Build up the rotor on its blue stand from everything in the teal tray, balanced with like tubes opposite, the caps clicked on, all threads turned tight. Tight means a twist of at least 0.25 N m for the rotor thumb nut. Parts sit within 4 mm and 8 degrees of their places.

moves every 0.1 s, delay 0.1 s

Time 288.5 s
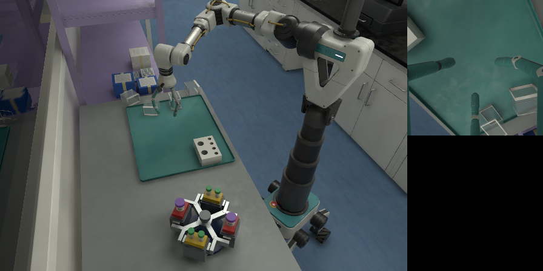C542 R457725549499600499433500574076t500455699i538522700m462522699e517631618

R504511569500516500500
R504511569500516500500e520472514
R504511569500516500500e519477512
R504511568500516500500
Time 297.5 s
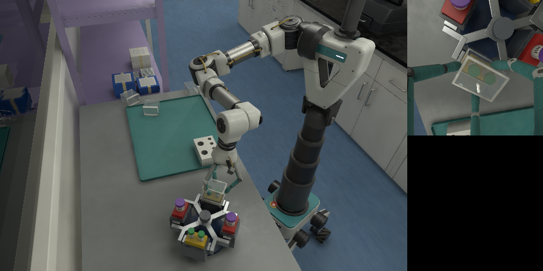C542 R512720426490599496405492531056t500468698i530519699m469518699e500654518

R498502497505500494500
R501501499
hold
Rm539483486
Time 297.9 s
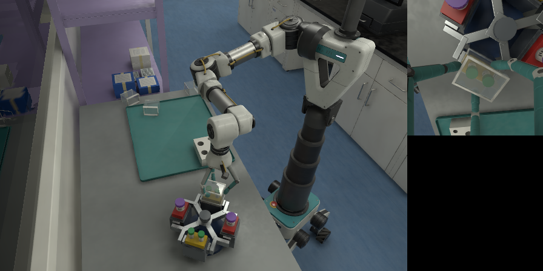C542 R511720425498600502405498531056t500468698i530519699m469518699e501653515

hold
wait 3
R501499501
hold
R501499501
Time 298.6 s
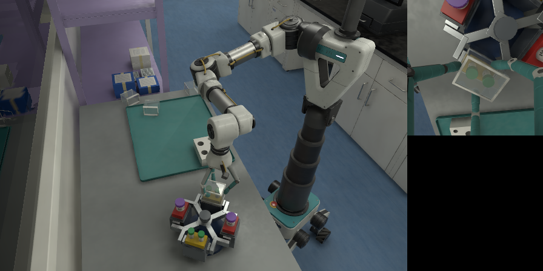C542 R511720425498600502405498531056t500468698i531519699m470519699e501653515

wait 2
R501500500
R501503500
R502505501
R502506501
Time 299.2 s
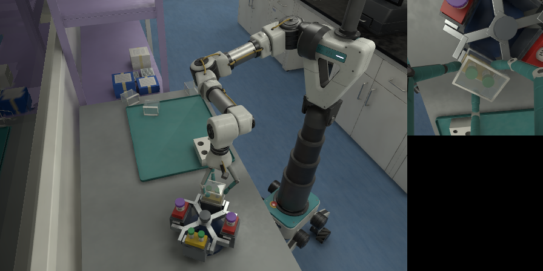C542 R511721425498600502405498531056t500468698i531519699m469519699e501653515

R501509501
R501511500
R501513501t500521495i462484487m538484487
R501515501t500524494i466479489m534479489
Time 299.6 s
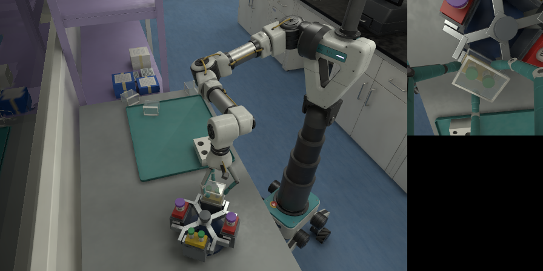C542 R511721425498600501405498531056t500468698i531519699m470519698e501654515

R501516501
R500500499500500500500
R501500500
hold
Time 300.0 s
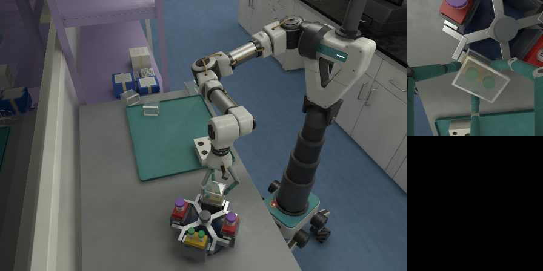C542 R511721425498600501405497531056t500468698i531518699m469518698e501654515

R501501501
hold
hold
hold
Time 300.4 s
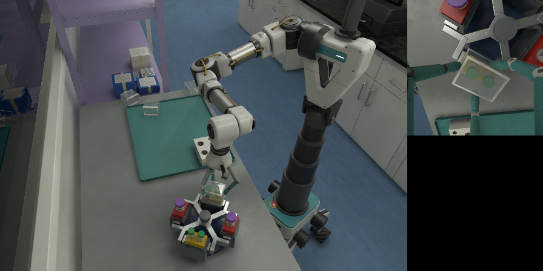C542 R511721425498600501405498531056t500468698i531518699m469518698e501654515

hold
R501499500
hold
hold
hold
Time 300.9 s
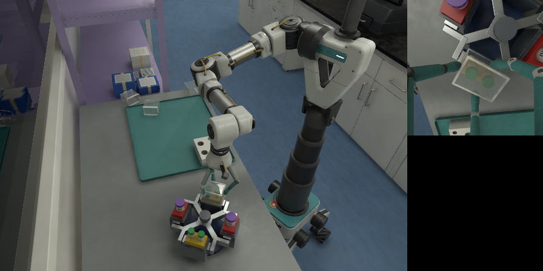C542 R511721425498600501405498531056t500468698i531518699m469518699e501654515

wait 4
Rt500518496i474485493m526485493
Rt500506499i491495499m509495499
Rt500499500i501500500m499500500
Rt500499500i501500500m499500500
Rt500499500i501501500m499501500
R502499500t500499500i501501500m499501500
Rt500495500i504502500m497502500
Rt500493501i504502500m496503500
Ri503501500m497502500
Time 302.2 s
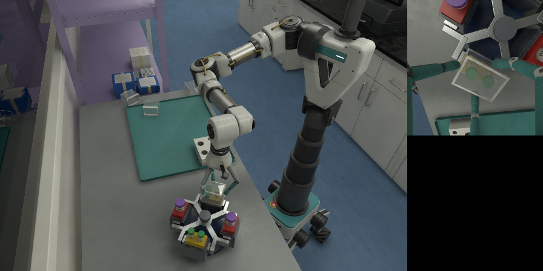C542 R511721425498600501405498531064t500464698i534520699m466520699e501654515

hold
R501497500
R500485503501500499500
R498473509t500497500i503502500m498501500
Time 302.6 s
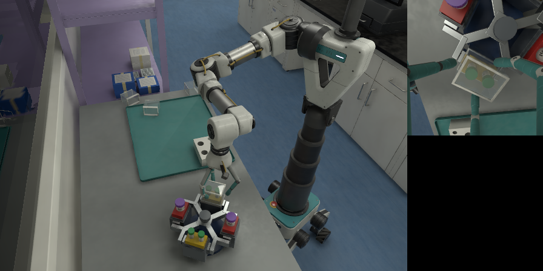C542 R511721425498600501405498531072t500458699i537521699m463521699e501654515

R490471526500501499500t500491500i507505500m493504500
R483478543500502500500t500486500i512507500m488507500
R476490557500503500500t500487500i512507500m488507500
R474499561500503500500e485498561
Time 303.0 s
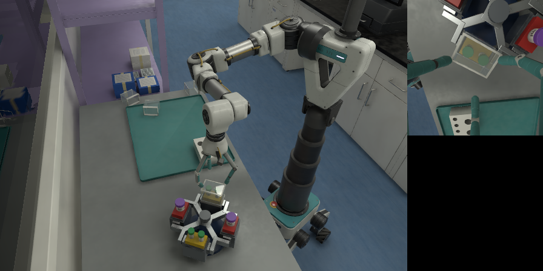C542 R507712435498600501405498532093t500446699i546527699m454527699e498651522

R473506563e489499564
R474508562501502499500e493499564
R474508562501503499500e497499563
R474508562e500497563
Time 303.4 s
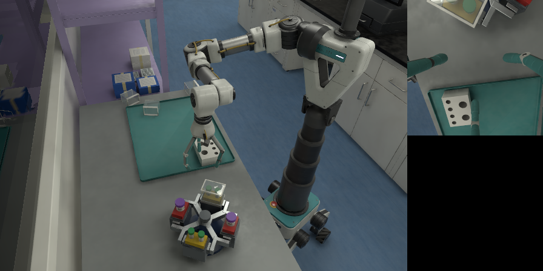C542 R497714457499600501406499535105t500442699i551530699m449529699e493651544

R474508562500503500500e503495563
R474509562e506492562
R474509562500502500500
R473509562501502500500
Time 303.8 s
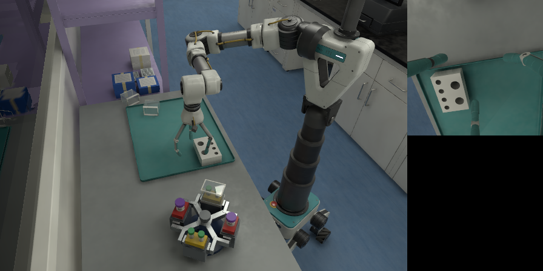C542 R487718478499600501407499538105t500442699i551530699m449529699e494649566

R473509562501503500500
R474509562501503500500
R474508562500503500500
R474508562
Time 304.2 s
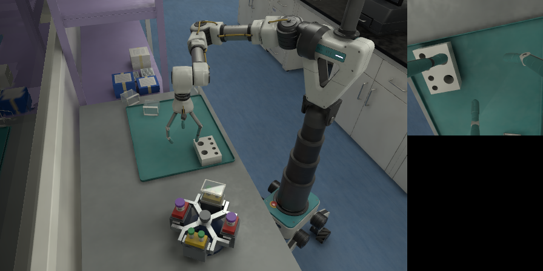C542 R477722500500600501409499541105t500442699i551530699m449529699e498646586

R473508562500502500500
R473508562500502500500
R474509562500503500500
R474508562500503500500
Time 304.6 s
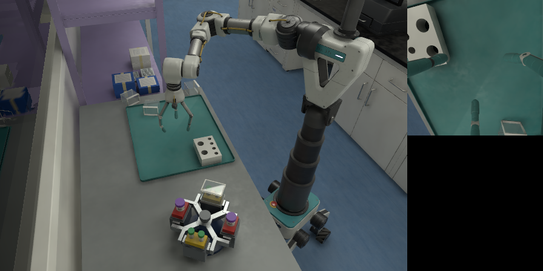C542 R467725521500600501410500543105t500442699i551530699m449529699e505641602

R474508562
R473508562501502500500
R474509562501503500500
R474509562
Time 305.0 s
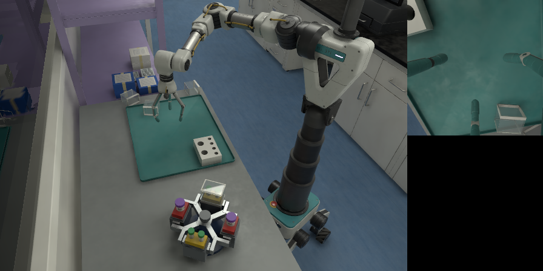C542 R457728543501600501411500545105t500442699i551530699m449529699e512635612

R474508562500503501500
R474508562
R473508562500503500500
R473508562
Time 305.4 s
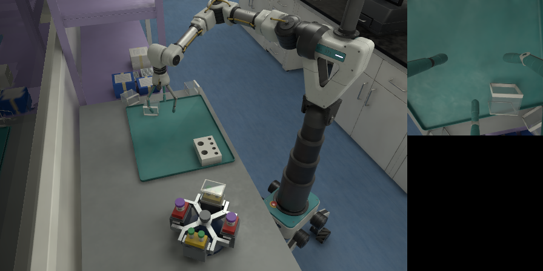C542 R448732565500600501412500548105t500442699i551530699m449529699e517631618

R473508562500503500500
R474508563
R474508562500502501500
R475508560501502501500
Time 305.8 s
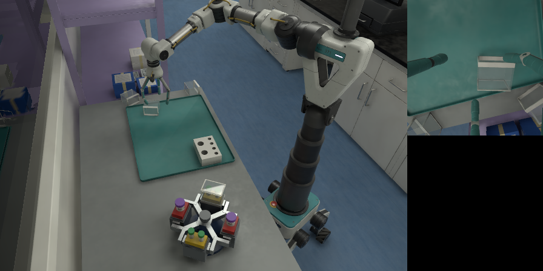C542 R438735587501600500414501551105t500442699i551530699m449529699e518630619

R479506550501502501500
R485504538501502500500
R493502522
R498500510
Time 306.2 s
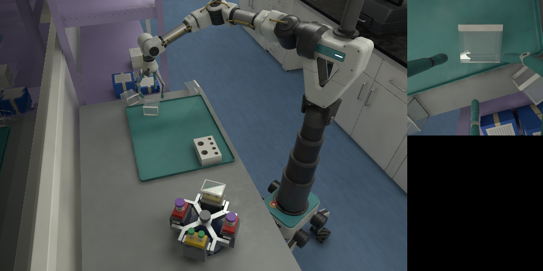C542 R430738603501600500415501553105t500442699i551530699m449529699e516632618

hold
hold
R502498499500500501500
hold
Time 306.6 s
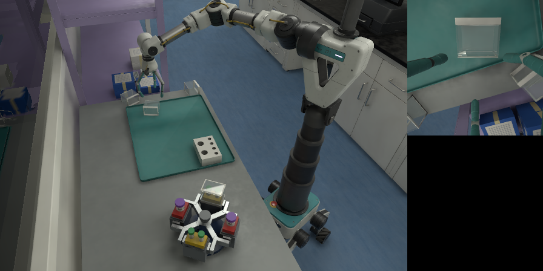C542 R429738605501600501415501553105t500442699i551530699m449529699e516633617

hold
R499507498
R497517497499499501500
R497529496
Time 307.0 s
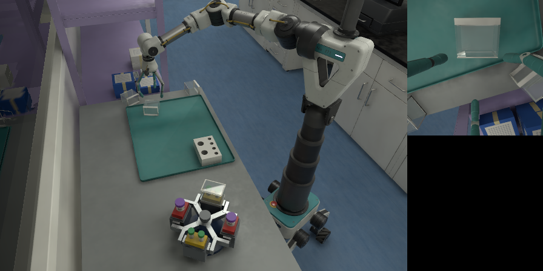C542 R429740605501600501415500553105t500442699i551530699m449529699e516633617

R499533497e489515484
R501529499
R501521499
R502512500
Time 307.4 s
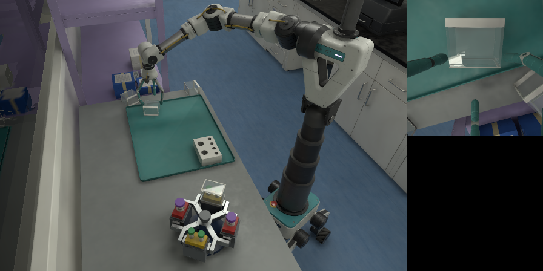C542 R428751604500600500415500552105t500442699i551530699m449529699e513638613

hold
hold
Rt500504500i497498500m503498500
Rt500509500i492496500m508495500
Rt500502500i498499500m502498500
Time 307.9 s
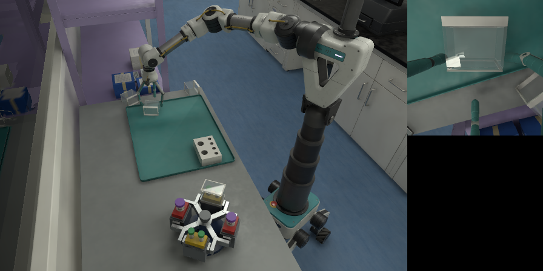C542 R428753604500600500415500552104t500442699i551529699m449529699e512639612

Rt500502500i497498500m503498500
Rt500502500i498498500m502499500
Ri497498500
hold
Rm502499500
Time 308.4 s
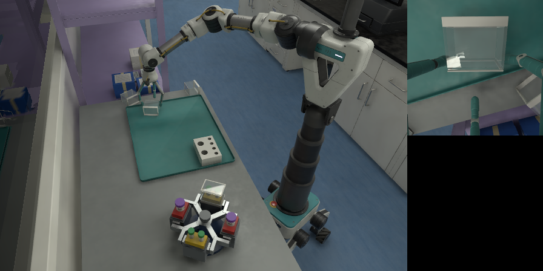C542 R428753604500600500415500552090t500449699i545526699m456525699e512639612

R502496500i498499500
R502487500t500502500
R502475500i498498500
R502463499m501500500
R502458498
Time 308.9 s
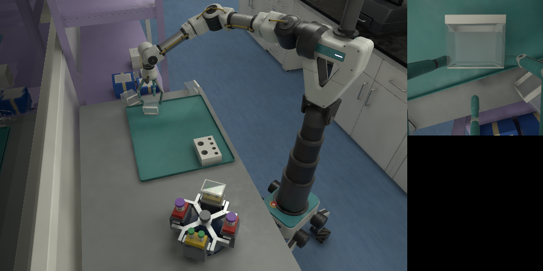C542 R428749604500600500415500552089t500449699i545527699m457524699e513637613

R502462497
R502470497
R502482497
R501490498
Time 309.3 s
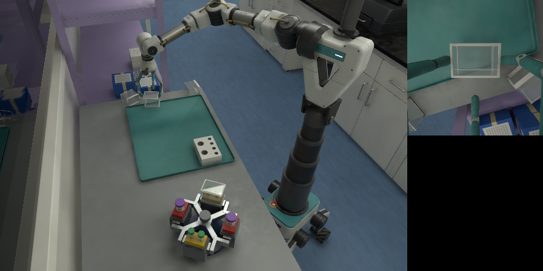C542 R428737603500600500415500552088t500449699i545526699m458525699e516633617

hold
hold
hold
hold
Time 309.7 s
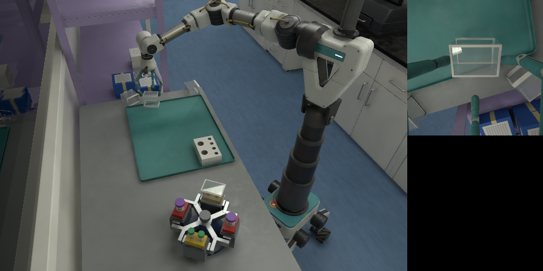C542 R428736603500600500415500552088t500449699i545526699m458525699e516633617

hold
hold
R503498499
hold
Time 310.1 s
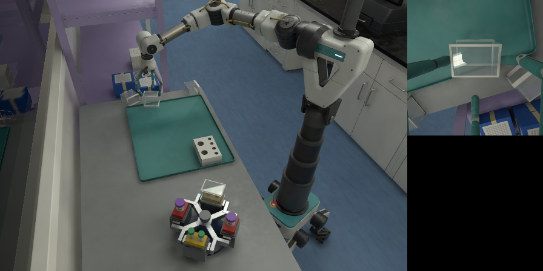C542 R428736603500600500415500552088t500449699i545526699m458525699e516633617

hold
hold
R505495484500497500500t500504500i496496500m503498500
R509491467500494500500t500510499i488491499m511494499
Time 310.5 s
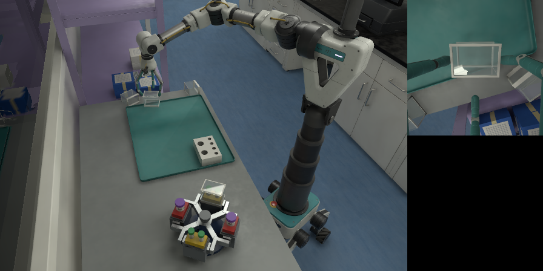C542 R428736603500600500415500552088t500449699i545526699m458525699e516632617

R513487448501490501500t500517498i479486497m519489497
R516486439501489501500t500521497i474482495m522487496
R518485434500487500500i477480495m515491497
R518485433500487500500t500524497i477473495m511493498
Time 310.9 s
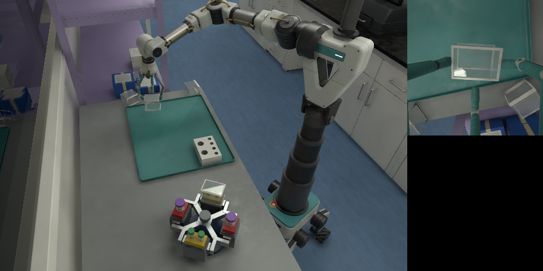C542 R432732585499600501409499542067t500453699i537530699m479512696e516632617

R517485433500487500500t500524497i480471495
R518486432500487500500i481470495
R517485432500487500500
R517485432500487500500i480469494
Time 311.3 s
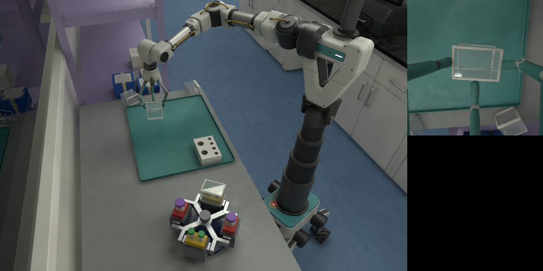C542 R438728562499600501404499527060t500454699i538530699m487507695e513634614

R517485433500487500500
R518485433500487500500e481511472
R518485433500487500500i480468494e480509469
R517485432500487500500
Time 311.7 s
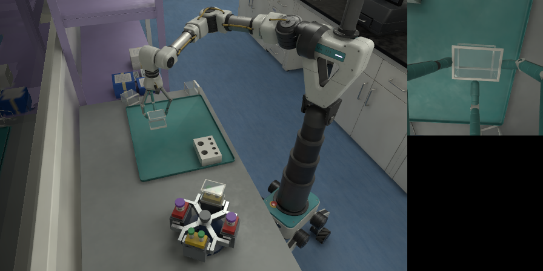C542 R443723539499600501401499512060t500454699i538530699m487507695e508638606

R517485433500487500500i481468494
R517485433500487500500
R518485433500487500500
R518485433500487500500
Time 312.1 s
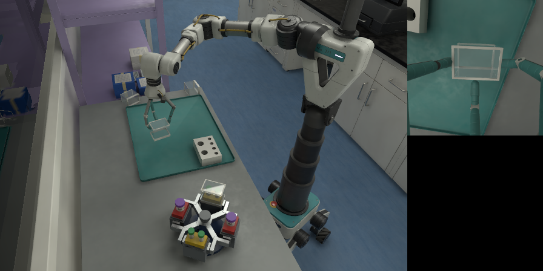C542 R449718515499600501400499496061t500454699i539529699m487507695e501641594

R517485433500487500500t499523497i481468494e483506451
R517485433500487500500e485505449
R517485433500487501500e487503448
R518485433500487501500e489502445
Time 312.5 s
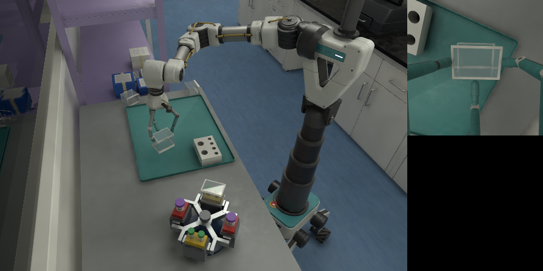C542 R454714492499600501402499480061t500453699i541528699m487507695e495644577

R518485433500487501500
R518485433500487500500
R518485433500487500500
R517485433500487501500
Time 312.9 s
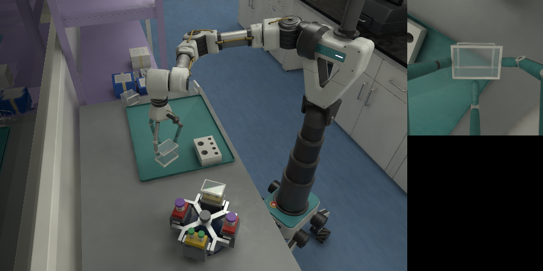C542 R460709468498600501406499465062t500453699i542528699m487507695e492644557

R517485433500487501500
R517485433500487501500e507490436
R518486433500487501500
R518487433500487501500
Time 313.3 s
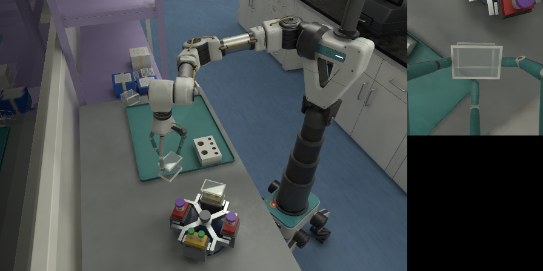C542 R466704445498600502413499451062t500453699i542528699m487507695e493643534

R518490433500487501500
R517493435500488501500
R515496444500490501500
R512498458500492501500
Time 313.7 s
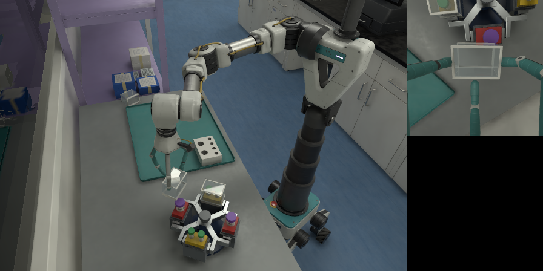C542 R471702422497600502421499438062t500453699i542528699m487507695e500639511

R508498476
R504498490499497501500
hold
hold
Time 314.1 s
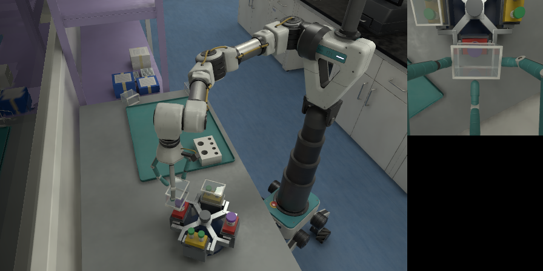C542 R474701413497600502425499434062t500453699i542528699m487507695e506637499

hold
hold
hold
R504503502498500498500
R507509503496499496500
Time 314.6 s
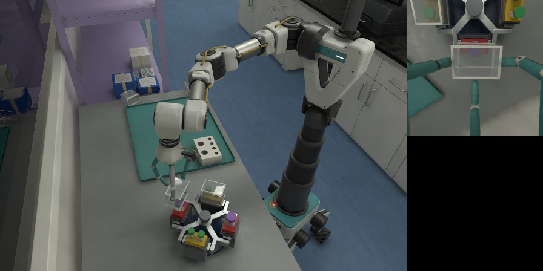C542 R473702413496600501425498433062t500453699i542528699m487507695e506638500

R510519504495499499500e491514519
R512526504495499503500e490517522
R511527504496499506500
R509524503497500505500
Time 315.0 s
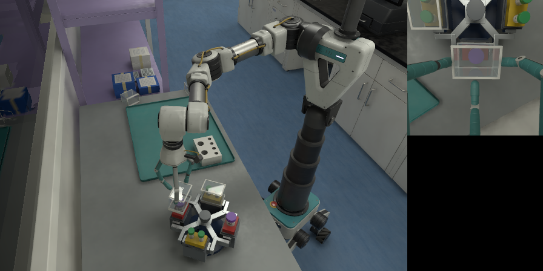C542 R476709414496600496426494433062t500453699i542528699m487507695e503641505

R507519501498500503500
R504515501
R503510500
R502506501
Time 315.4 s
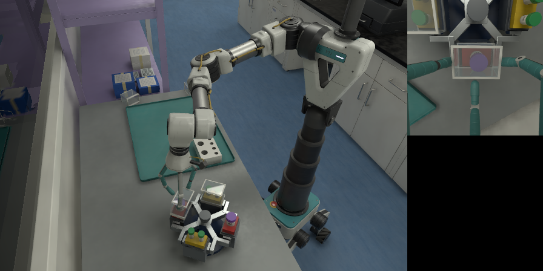C542 R477716414493600494426490433062t500453699i542528699m487507695e502646509

hold
R501501500
R499499499
R497499498501500500500
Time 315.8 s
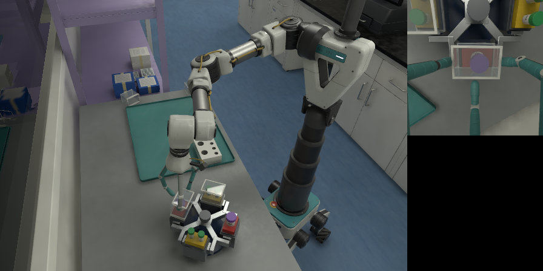C542 R477717415493600494427490433062t500453699i542528699m487507695e502647510

R495499497501500498500
R494500497502500495500
R493502498503500491500
R494503498503500490500
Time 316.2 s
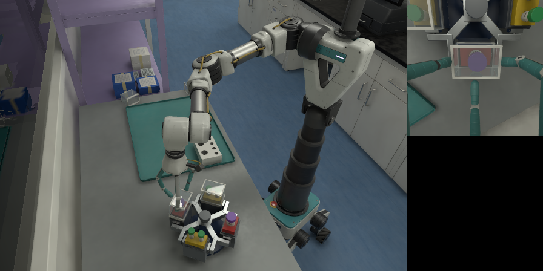C542 R475718414496600495426494433062t500453699i542527699m487507695e503647507

R497503499502500492500
R501502500
R503500501
hold
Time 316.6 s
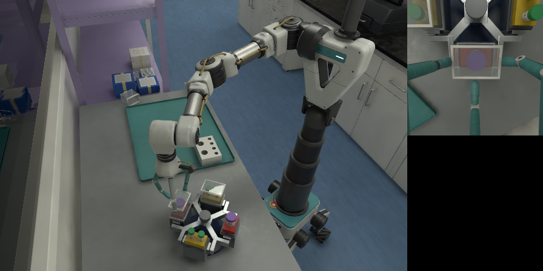C542 R475719414505600498426503433062t500453699i542527699m487507695e507646501

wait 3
R502499501
hold
R502499501
hold
hold
R502500501
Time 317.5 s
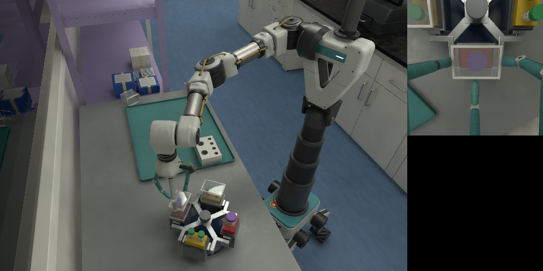C542 R475719414505600498426502433062t500453699i542527699m487507695e506646501

R502502501
R502504501
R502506501
R502508500
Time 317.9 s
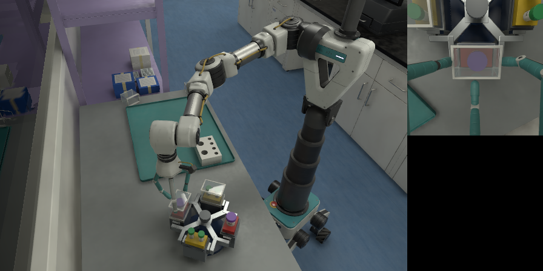C542 R475720414505600497426502433062t500454699i542527699m487507695e506646501

R502510500
R502512500
R502514501
R502516501i471480495
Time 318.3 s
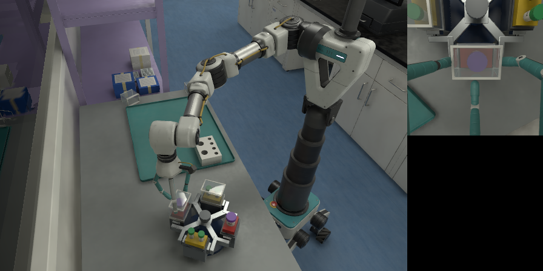C542 R475720414506600497426502433062t500454699i542527699m487507695e507647501

R502517501
R500500499500500500500
R500499499501500501500
R500500499501501501500
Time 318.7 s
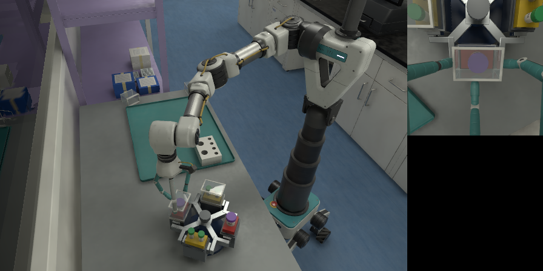C542 R475720414507600497427503432060t500456698i540531699m487507695e507647500

hold
hold
hold
R501499500500500500500
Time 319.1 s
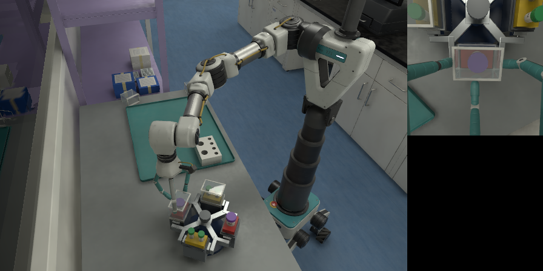C542 R475720414506600497427503432060t500455698i540531699m487507695e507647501

hold
hold
hold
R502498500500500500500
hold
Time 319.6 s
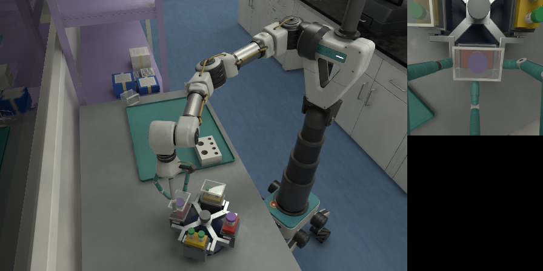C542 R475720414507600497428503431060t500456699i539531699m487507695e507647501

hold
Ri475474495
hold
R501499500t500511499i487487499
Rt500501500i499500500
Rt500499500i501501500m499501500
Rt500499500i501501500m498501500
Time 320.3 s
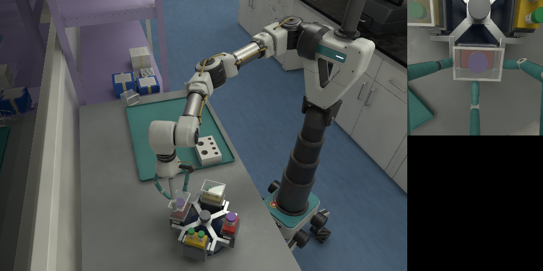C542 R475720414507600497428503431061t500455699i540532699m487507695e506647501

R502499500t500498500i501501500m497502500
Rt500498500i502501500m497502500
Rt500492500i508501500m486508503
Rt500486500i513501500m475514504
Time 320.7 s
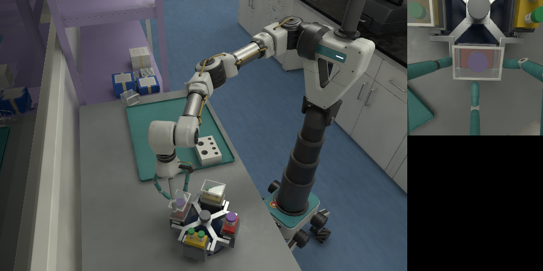C542 R475720414507600497428503431067t500452699i542534699m484509695e507647501

Rt500490501i511499501m472516504
Rt500497501i505498501m480512502
Rt500503500i499497500
Rt500503500i497497500
